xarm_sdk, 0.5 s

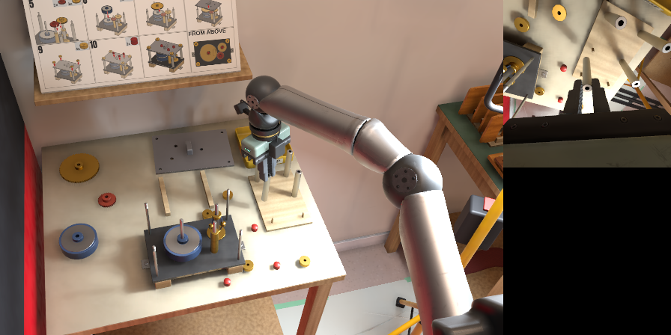R 664 145 137, -13 -8 -99, 49 -87 0, 13. Base. Camera -133 447 1100, 63 -21 -74, -25 -97 6
arm.set_servo_cartesian([663.8, 145.4, 137.2, 179.8, 9.0, 29.3])
arm.set_gripper_position(103)
base.move(0.0, 0.0, 0.0)

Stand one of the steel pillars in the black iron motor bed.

arm.set_servo_cartesian([547.9, 188.2, 152.4, 180.0, 4.3, 24.3])
arm.set_gripper_position(2)
base.move(0.1, 0.0, 0.0)
